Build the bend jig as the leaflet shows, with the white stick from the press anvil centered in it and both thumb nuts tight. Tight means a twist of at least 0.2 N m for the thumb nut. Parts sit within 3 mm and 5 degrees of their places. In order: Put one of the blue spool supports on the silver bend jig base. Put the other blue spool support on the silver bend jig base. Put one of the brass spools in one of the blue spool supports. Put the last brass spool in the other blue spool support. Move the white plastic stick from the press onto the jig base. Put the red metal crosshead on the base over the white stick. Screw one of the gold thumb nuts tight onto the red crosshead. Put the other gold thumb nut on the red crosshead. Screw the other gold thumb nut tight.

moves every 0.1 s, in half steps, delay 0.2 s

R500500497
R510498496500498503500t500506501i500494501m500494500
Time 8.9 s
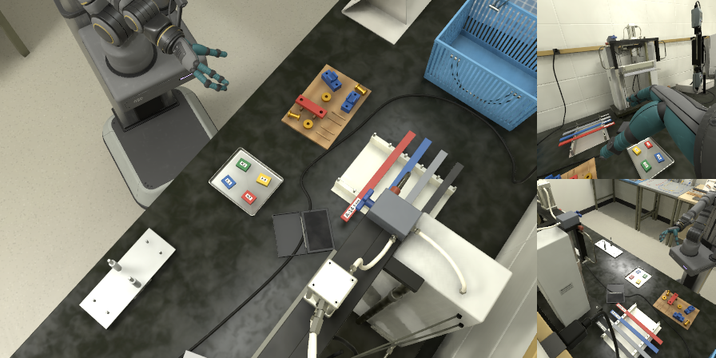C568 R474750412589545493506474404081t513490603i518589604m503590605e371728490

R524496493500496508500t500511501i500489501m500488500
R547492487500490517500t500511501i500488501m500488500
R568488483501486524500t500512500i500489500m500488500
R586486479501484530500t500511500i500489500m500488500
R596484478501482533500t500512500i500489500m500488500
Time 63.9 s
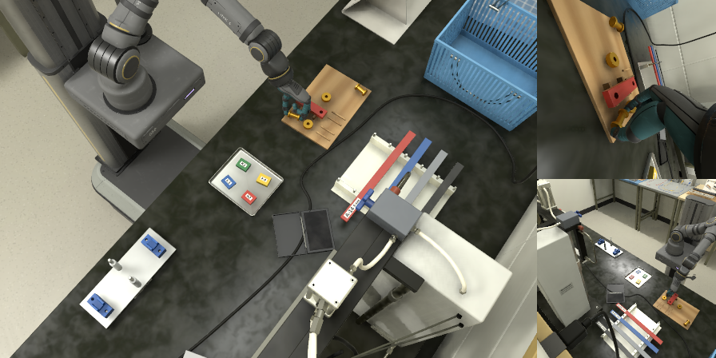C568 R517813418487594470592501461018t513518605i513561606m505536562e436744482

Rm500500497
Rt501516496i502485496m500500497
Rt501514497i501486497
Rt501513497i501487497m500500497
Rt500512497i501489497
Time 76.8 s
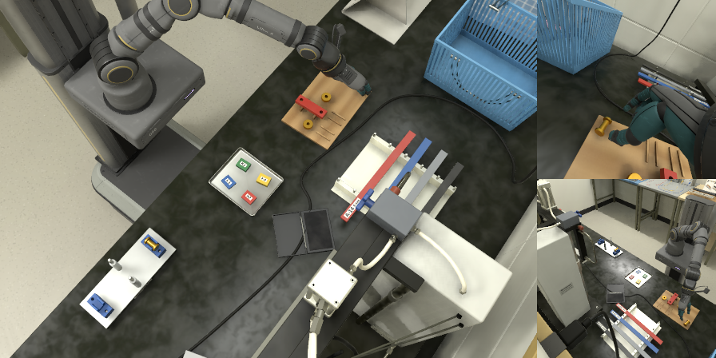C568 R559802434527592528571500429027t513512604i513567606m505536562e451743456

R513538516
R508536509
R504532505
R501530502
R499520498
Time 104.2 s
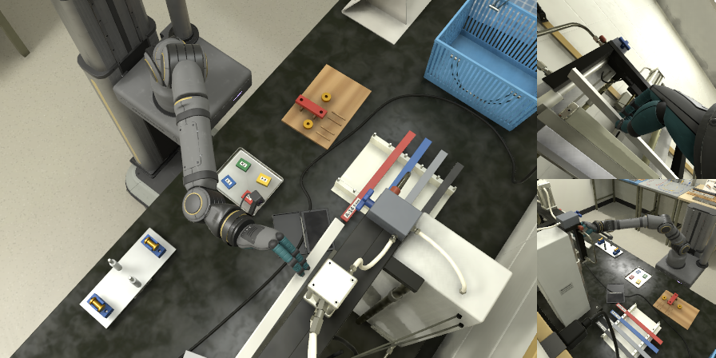C568 R513721295575531441524405480001t512531604i517544606m503545605e456733403

R405518557
R391538555499500503500
R386556548
R385574537500500504500
R388584527t501516494i500487495m501496498
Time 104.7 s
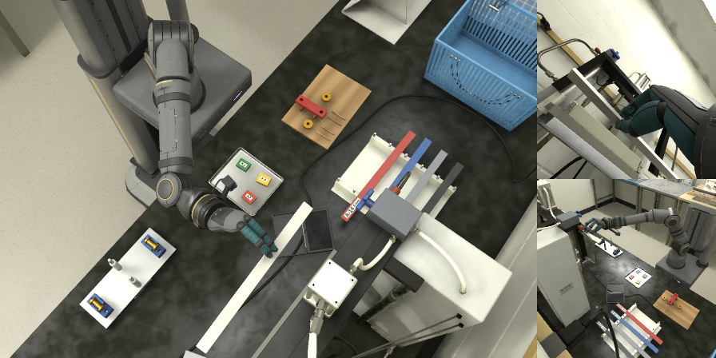C568 R500724304574531441524405481001t512531604i517544606m503545605e450726412

R389590520502500504500
R389594519502500504500
R390596518502498504500t502516494i497490496m500495497
R390596518500498504500
R390594518500498504500
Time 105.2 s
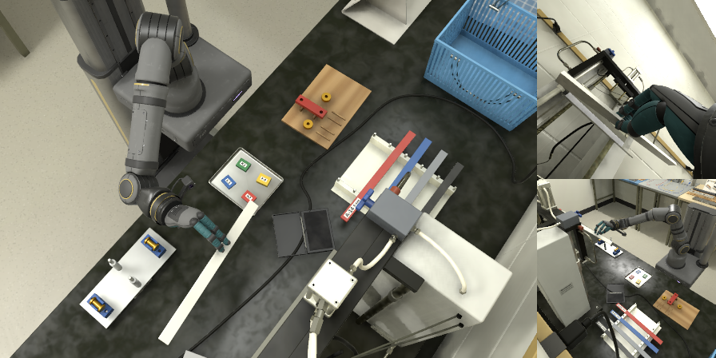C568 R475741311573533440526406480001t512531604i521542606m504546605e444724414

R390594516500500504500
R388594517500500504500
R390594516502500504500
R389596519502500504500
R390596518502500504500t503516494i497489495
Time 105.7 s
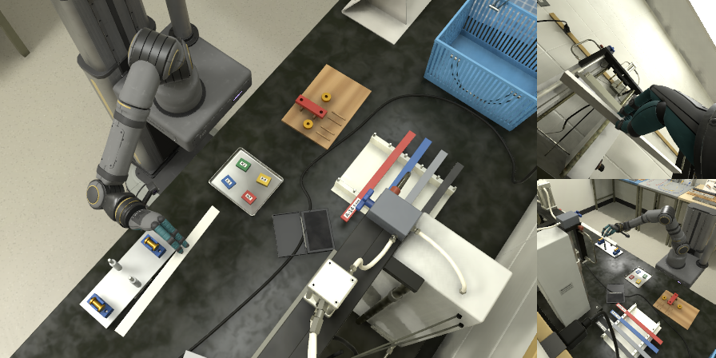C568 R453760315572534440529406481001t512531604i519543606m503545605e441728406

R390594518500500504500e451552440
R393594519500500504500e431552449
R403598517e416552459
R419598514i501486494m501496498e410550471
R446590510501500502500e422546480
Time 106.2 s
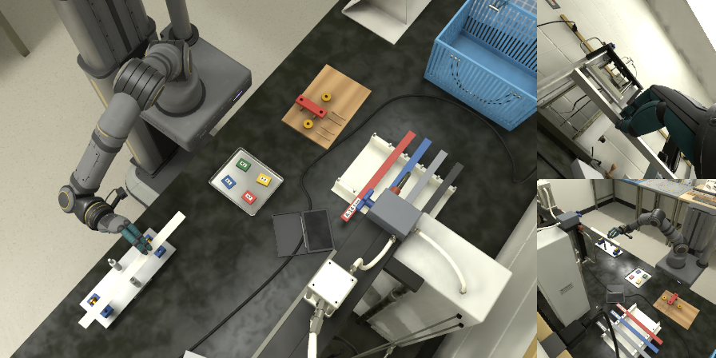C568 R432779318571537440531407481001t512531604i516544606m503545604e433737394

R472576505e443538487
R490550502i494491496m500494497e466524492
R498526501
hold
Rt504517494i498488495
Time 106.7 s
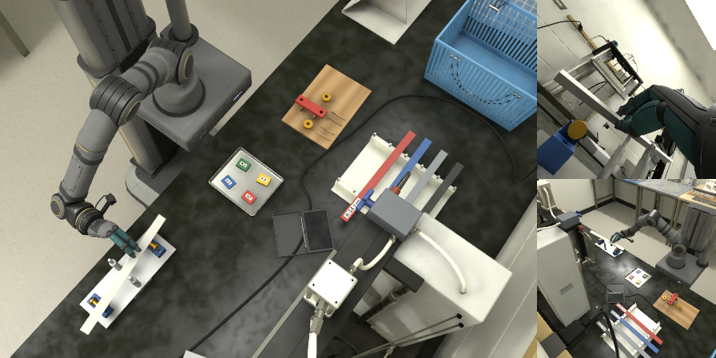C568 R423794320571537440532407480001t512530604i520543606m504546605e419746390

hold
Rt503516494m500497498
Ri501485494
hold
hold
